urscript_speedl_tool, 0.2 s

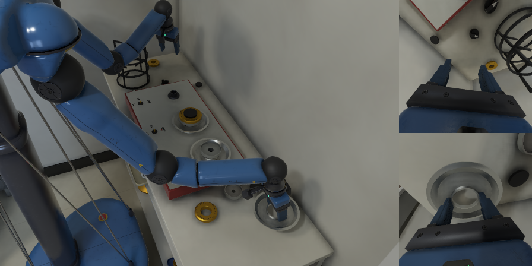R 289 935 644, 24 97 8, -33 0 94, 62. L -112 808 1444, 9 97 23, -93 0 36, 65. Base. Camera 1007, 2 68 73, 100 -4 0

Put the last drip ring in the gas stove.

speedl(in_tool([-0.010, 0.002, -0.047, 0.00, 0.00, 0.00]), a=5) # right
rq_move(113) # right
speedl(in_tool([-0.014, 0.003, -0.049, 0.00, 0.00, 0.00]), a=5) # left
rq_move(79) # left
set_base([0.000, 0.000, 0.00])
